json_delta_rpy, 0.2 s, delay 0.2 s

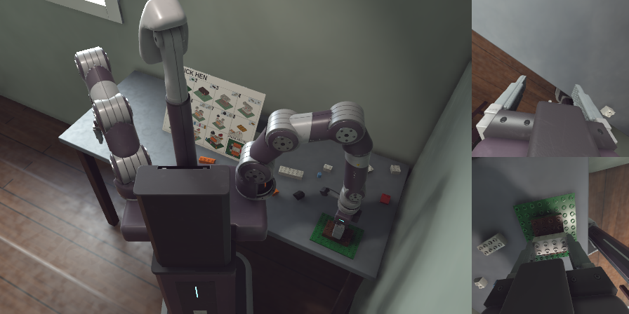R 10 -486 58, 0 0 -100, -87 49 0, 62. L 392 359 100, 0 0 -100, 0 -100 0, 94. Base. Camera -713 -119 1252, 66 -1 -75, -1 -100 0

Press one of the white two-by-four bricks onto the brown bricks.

{"right": {"position": {"x": 0.0, "y": -0.5, "z": -3.0}, "grip": 0.56}}
